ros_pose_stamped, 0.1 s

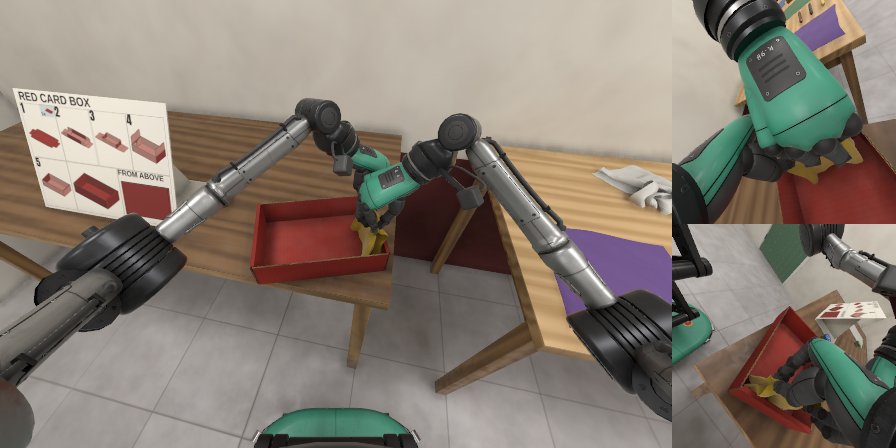R 469 -80 921, 12 0 -99, -14 99 -1, 0, tips 16 37 124, 22 49 125, 8 51 126, -12 48 122, -27 49 110. L 548 -75 922, 4 1 -100, -22 98 0, 0, tips 17 -38 125, 22 -52 126, 6 -51 125, -12 -47 122, -28 -49 109. Base. Head 0 42. Camera 132 0 1306, 66 0 -75, 0 -100 0
right_pose: {position: {x: 0.4695, y: -0.0801, z: 0.9215}, orientation: {x: -0.071, y: 0.996, z: -0.002, w: 0.061}}
right_gripper: {position: 0.0000}
right_thumb: {thumb_x: 0.0159, thumb_y: 0.0375, thumb_z: 0.1242}
right_index: {index_x: 0.0219, index_y: 0.0494, index_z: 0.1254}
right_middle: {middle_x: 0.0079, middle_y: 0.0512, middle_z: 0.1258}
right_ring: {ring_x: -0.0124, ring_y: 0.0476, ring_z: 0.1219}
right_little: {little_x: -0.0273, little_y: 0.0489, little_z: 0.1096}
left_pose: {position: {x: 0.5478, y: -0.0746, z: 0.9224}, orientation: {x: -0.111, y: 0.994, z: 0.001, w: 0.022}}
left_gripper: {position: 0.0000}
left_thumb: {thumb_x: 0.0166, thumb_y: -0.0377, thumb_z: 0.1246}
left_index: {index_x: 0.0223, index_y: -0.0519, index_z: 0.1261}
left_middle: {middle_x: 0.0064, middle_y: -0.0510, middle_z: 0.1251}
left_ring: {ring_x: -0.0123, ring_y: -0.0471, ring_z: 0.1217}
left_little: {little_x: -0.0277, little_y: -0.0491, little_z: 0.1095}
base: {forward: 0.0000, left: 0.0000, turn_left: 0.000}
head: {pan: -0.001, tilt: 0.734}

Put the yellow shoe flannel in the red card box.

right_pose: {position: {x: 0.4677, y: -0.0701, z: 0.9161}, orientation: {x: -0.070, y: 0.996, z: -0.002, w: 0.062}}
right_thumb: {thumb_x: 0.0203, thumb_y: 0.0751, thumb_z: 0.1037}
right_index: {index_x: 0.0181, index_y: 0.0277, index_z: 0.1145}
right_middle: {middle_x: 0.0049, middle_y: 0.0385, middle_z: 0.1189}
right_ring: {ring_x: -0.0123, ring_y: 0.0472, ring_z: 0.1218}
right_little: {little_x: -0.0272, little_y: 0.0489, little_z: 0.1096}
left_pose: {position: {x: 0.5471, y: -0.0656, z: 0.9170}, orientation: {x: -0.111, y: 0.994, z: 0.000, w: 0.022}}
left_thumb: {thumb_x: 0.0207, thumb_y: -0.0772, thumb_z: 0.1028}
left_index: {index_x: 0.0181, index_y: -0.0277, index_z: 0.1138}
left_middle: {middle_x: 0.0052, middle_y: -0.0405, middle_z: 0.1192}
left_little: {little_x: -0.0276, little_y: -0.0491, little_z: 0.1095}
base: {forward: 0.0000, left: 0.0001, turn_left: 0.000}
head: {pan: -0.003, tilt: 0.734}
